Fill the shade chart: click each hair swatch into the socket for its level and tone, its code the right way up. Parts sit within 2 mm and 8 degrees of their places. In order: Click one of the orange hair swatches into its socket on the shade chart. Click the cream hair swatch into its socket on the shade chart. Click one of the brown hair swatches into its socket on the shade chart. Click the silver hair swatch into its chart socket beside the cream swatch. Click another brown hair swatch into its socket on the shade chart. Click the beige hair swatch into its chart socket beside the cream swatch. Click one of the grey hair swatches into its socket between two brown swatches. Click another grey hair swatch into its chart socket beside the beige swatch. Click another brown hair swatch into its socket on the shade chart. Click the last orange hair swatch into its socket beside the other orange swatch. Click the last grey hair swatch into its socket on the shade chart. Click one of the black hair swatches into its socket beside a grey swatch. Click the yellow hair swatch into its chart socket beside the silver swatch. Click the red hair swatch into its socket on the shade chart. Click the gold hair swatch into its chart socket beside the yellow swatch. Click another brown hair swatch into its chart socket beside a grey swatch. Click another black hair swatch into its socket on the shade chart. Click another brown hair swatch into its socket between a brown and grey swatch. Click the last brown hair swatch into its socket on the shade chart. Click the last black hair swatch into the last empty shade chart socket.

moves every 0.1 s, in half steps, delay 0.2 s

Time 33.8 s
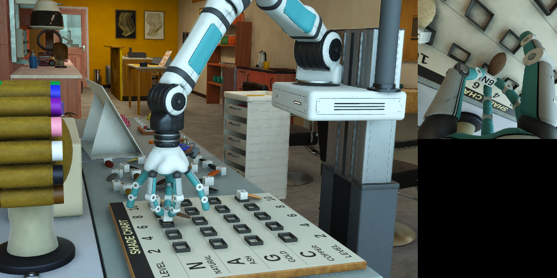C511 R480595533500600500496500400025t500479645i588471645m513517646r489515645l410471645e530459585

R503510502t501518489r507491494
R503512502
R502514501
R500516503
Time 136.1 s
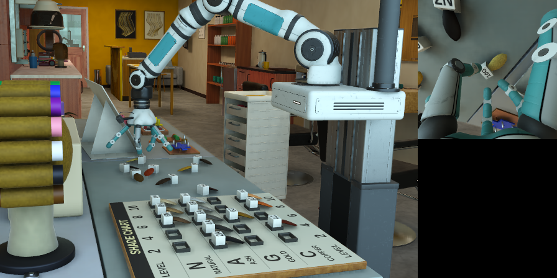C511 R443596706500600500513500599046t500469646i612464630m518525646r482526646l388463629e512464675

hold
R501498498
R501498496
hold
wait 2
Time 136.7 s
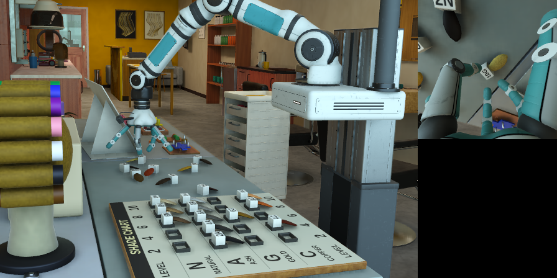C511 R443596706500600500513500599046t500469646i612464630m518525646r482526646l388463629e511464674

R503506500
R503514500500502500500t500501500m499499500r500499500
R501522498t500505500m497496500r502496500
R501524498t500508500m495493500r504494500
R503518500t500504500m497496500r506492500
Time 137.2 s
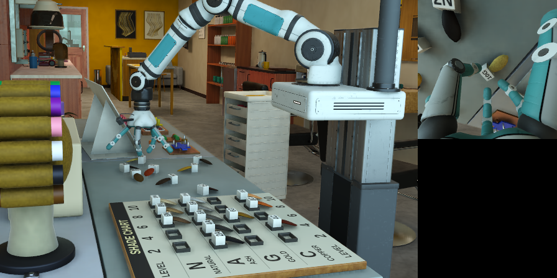C511 R443598706500600500514500599045t500470646i612464630m518524646r482525646l388463629e511466675

R503510500t500505500m497496500r503497500
Rt500504500m498497500r503496500
Rt500505498m497496498r502497498
Rt500515491i496501504m492488492r508488492l503501502
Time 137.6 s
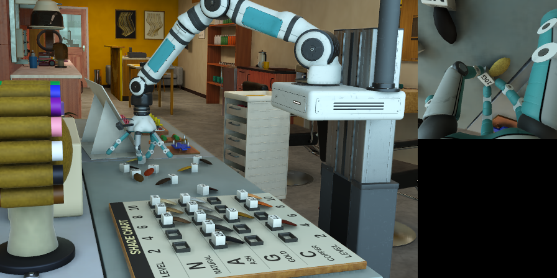C511 R443602706500600500514500599032t500476647i612464630m514519647r486519647l388463629e510468675

Rt500524484i494502505m486481486r514481486l506502505
R501492498t500519488m489485490r511485490l506502505
R502482497t500518489i494502505m490486491r510486491l506502505
R504466495502496501500t500519489i494502505m490485491r510485491l506502505
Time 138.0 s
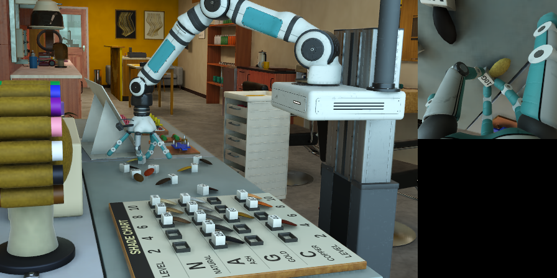C511 R443601706500600500514500599028t500478645i606466635m512518646r487518645l393465634e510468675

R509454489500492500500i494502504m490485490l506502505
R516446472500478500500i494502504l506502504
R528448451500462500500i493502504r511485490l506502504
R539460427500442500500t500521487i493502504m489484489r512484489
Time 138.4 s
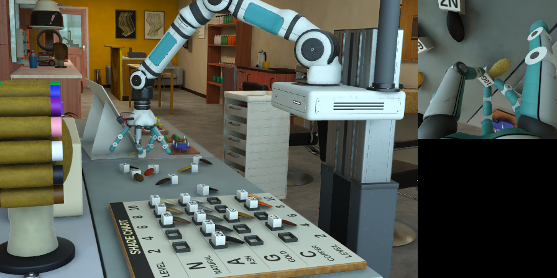C511 R445593703500600500506500600028t500478645i600468639m512518646r487518645l399467639e513461672

R548476408500428500500t500524485i493502504m488481487r513481487l504502503
R554488398500418500500t500526483i494502503m486479485r514479485l504502502
R555496393498414499500t500527481i495501502m486478484r515478484l502501501
R556498392498414499500i496501502
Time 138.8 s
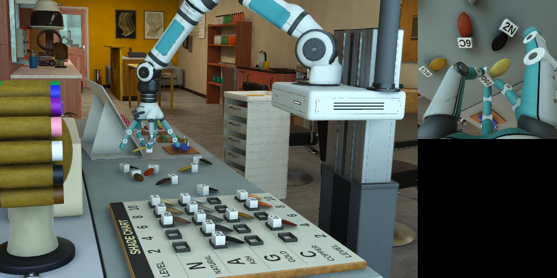C511 R455587682499600500450499586027t500478645i592470644m512518645r487518645l406469643e518448663

R558498393500414500500l502501501
R558498393500414500500
R558500393498412499500
R556498392498412499500t500527482l503501501
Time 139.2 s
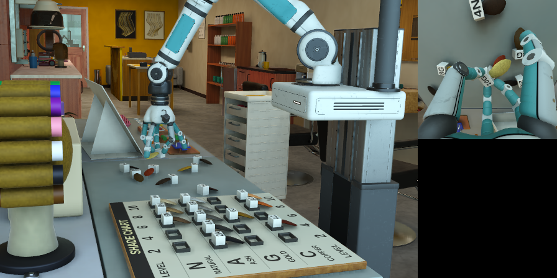C511 R466588662499600500411499546027t500479645i589471645m511518645r487518645l407470644e522440652

R556498394500414500500
R556498394500414500500
R556498394498414499500
R556498394498412499500
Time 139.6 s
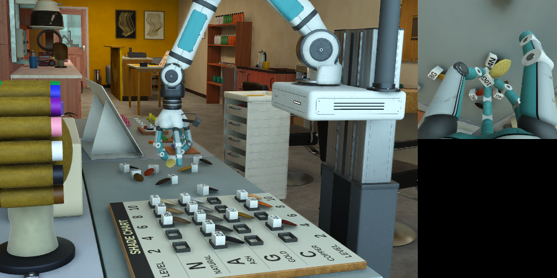C511 R477588638499600501401499483027t500479645i589471645m511518645r487518645l410471645e526435639

R556500394498412499500
R556500394498414499500
R555498393500414500500
R556498394500414500500
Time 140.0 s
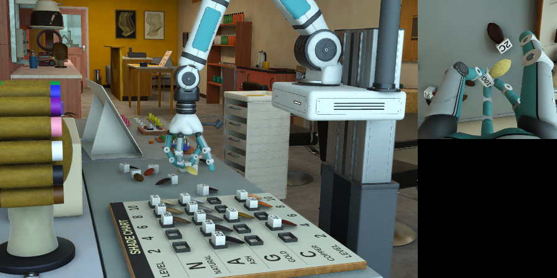C511 R489588615500600500432500427027t500479645i589471645m511518645r487518645l410471645e531433626

R556500394498414499500
R555504399498416499500
R551508405498422499500
R541514423498436499500
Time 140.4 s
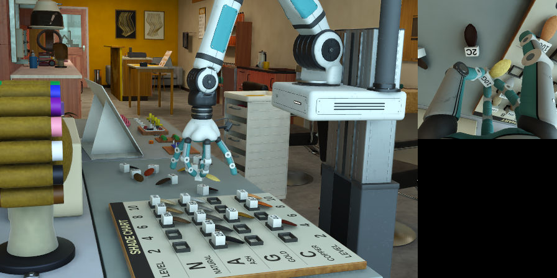C511 R501588592499600501489501401027t500479645i589471645m511518645r487518645l410471645e537432613

R531520443498452499500
R518520466497472500500
R508518486498488499500t500524485m488479486r514479486l501500501
R502512497498496499500t500519489i499501500m491483489r511484489l502500501
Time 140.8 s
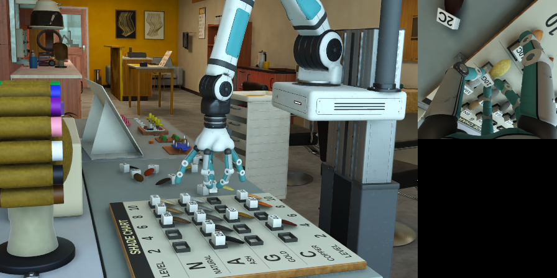C511 R508593578500600501527501404027t500479645i589471645m511518645r487518645l410471645e539436604

Rt500518490i499500500m491484490r510484490
Rl501500500
Ri501500500
hold
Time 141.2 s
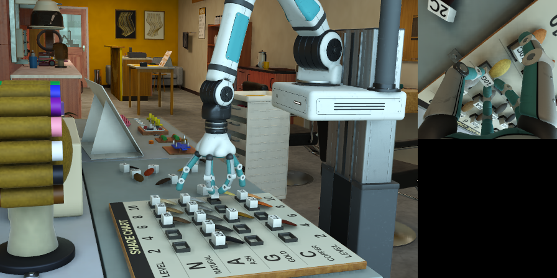C511 R508594578500600500528500404027t500478645i588471646m512518645r487518645l412471646e538437603

hold
hold
hold
R501500506
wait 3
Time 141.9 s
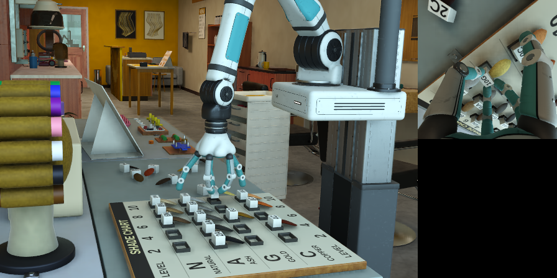C511 R508594579500600500528500404027t500478645i589471646m512518645r487518645l412471645e538437603

R505500504500494500500
R506504502500488500500
R503508502500490500500
R503512502
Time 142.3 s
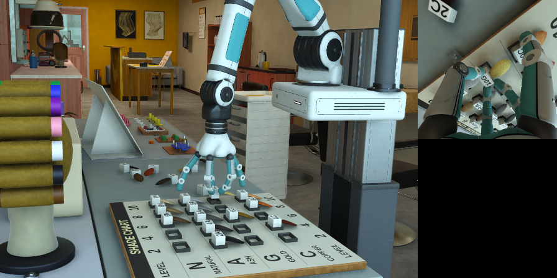C511 R508595579500600500532500405027t500478645i589471646m512518645r487518645l412471645e537437603

R503514502
R502514501
R500516503
R500516503t499522486m490481488r512483488l500501500
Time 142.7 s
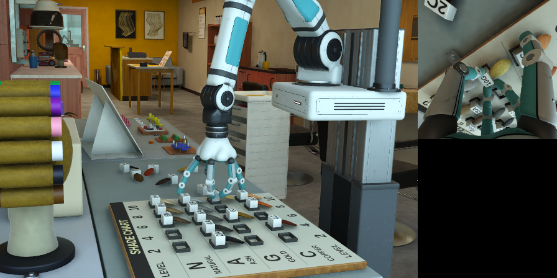C511 R508598579500600500534500406027t500478645i589471646m512517645r487517645l411470645e536439601

R503522502t499525485m489480487r513481487
R503526502t500528481m486479485r515480485
R503526502
hold
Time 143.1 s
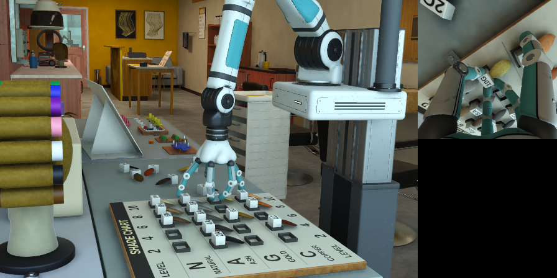C511 R508599579499600500534500406026t500478645i589471646m511517644r487517644l411470645e535440600

R502516501
R502508504
R502500504
R503496502
R502494501
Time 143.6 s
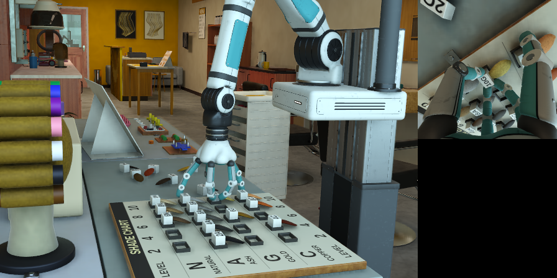C511 R508598579500600500534500406026t500478644i589471646m511517645r487517644l411470645e535440601

R502492501
hold
hold
R502496501t500522487m489484489r512484490
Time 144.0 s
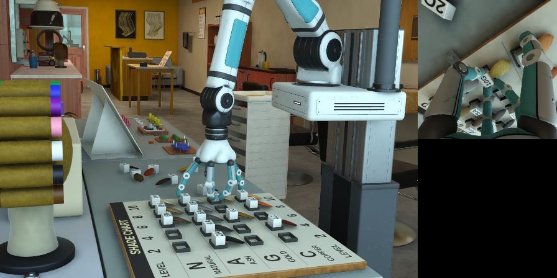C511 R508598579500600500534500406027t500478645i589471646m511517645r487517644l411470645e536440601

Rt500508496m496494497r504494497l500501500
Rt500499500m500501500r499500500l500499500
Rl499500500
R502492504t500500499m500500499r500501499l500501500
R501486506t500500499m500500499l500501500
R497476510499504502500t500498500i502499499m502502500r499502500l499500499
R493466519499512502500t500499500r499501500
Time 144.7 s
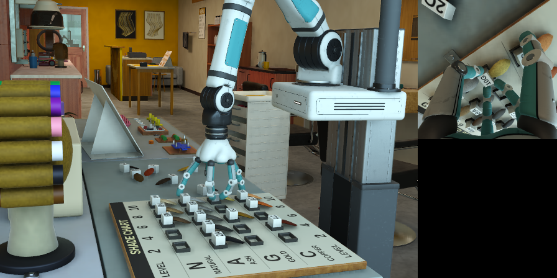C511 R508597579500600500534500406032t500475645i589471646m513519645r486520645l411470645e536439602

R482462539500526500500t500497500i505498497m503504500r498503500l494498497
R469464560500540500500t500496501i513496492m504504501r497503501l489497494
R456474583500556500500t500496501i513496492m504504501r497504501l483495490
R450484598500566500500t500497501i513496491
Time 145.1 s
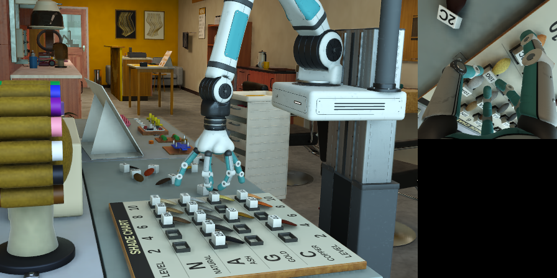C511 R504590586500600500516500401038t500472645i594469643m515522645r484522645l406469642e538433609

R447492605500570500500t500498501i511496492r499502501l490497493
R445496607500572500500i509497493l493498494
R442498607503574500500i506498495
R442500607503574500500l496499497
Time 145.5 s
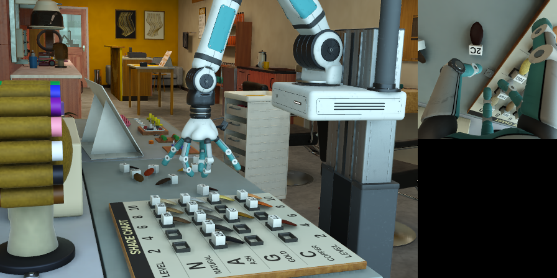C511 R494588605500600499472499404045t500469646i609465633m518525646r482525646l392465633e533432623

R442500607502574501500i502499498
R442498607502574501500
R444498608500572500500
R445500607502572501500i501500499
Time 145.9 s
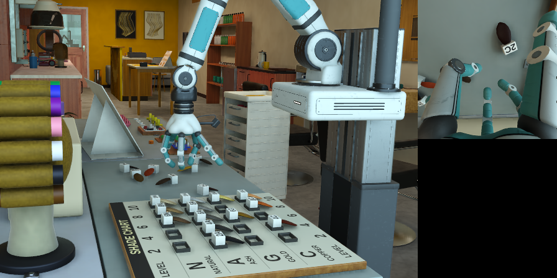C511 R481588627500600500426500433045t500469646i611464630m518525646r482525646l388464630e527435635

R445500607502572501500l498499498
R444500606502572501500
R445504604502570501500
R449510595500566500500
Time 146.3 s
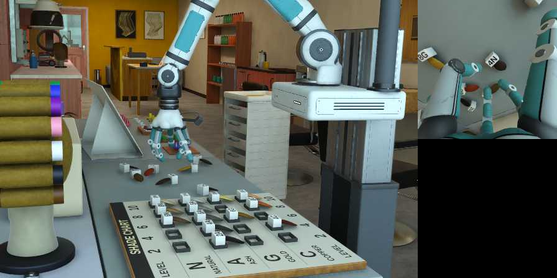C511 R469588650500600499402500481045t500469646i613463629m518525646r482525646l388464630e522439647

R460520578500554500500
R470526558502540501500
R483528535502524501500
R492524517502512501500
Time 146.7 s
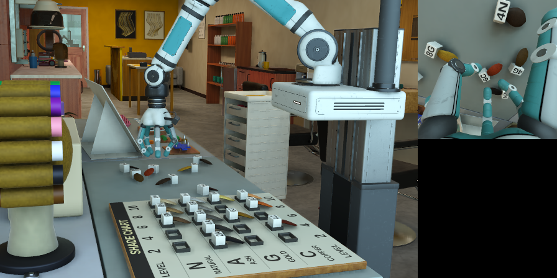C511 R459591669500600499403501525045t500469646i613463629m518525646r482525646l387463629e517447657

R498514506
R500506500
hold
R504500498500500500500
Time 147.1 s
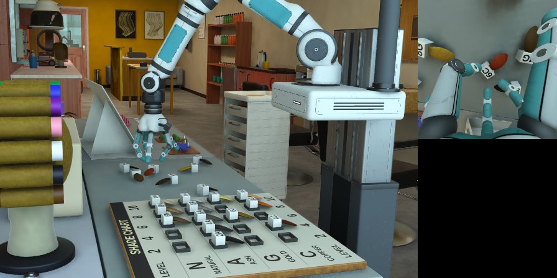C511 R457596673500600500406500534045t500469646i613463629m518525646r482525646l387463629e515450658

R503498500
hold
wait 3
R502498497
hold
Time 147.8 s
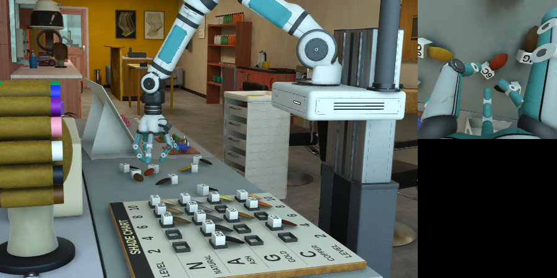C511 R457596672500600500406500534045t500469646i613463629m518525646r482525646l387463629e515450658

hold
hold
R503506500
R503516500t500501500m500499500r501499500
R502524501t500505500m498496500r503496500
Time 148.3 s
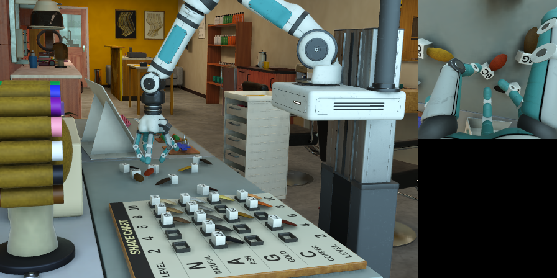C511 R457596672500600500406500534045t500469646i613463629m518525646r482525646l387463629e514450658

R502524501t500508500m495494500r505493500
R502518501t500505500m496495500r503496500
R503510500t500505500r503496500
Rt500502500r501498500
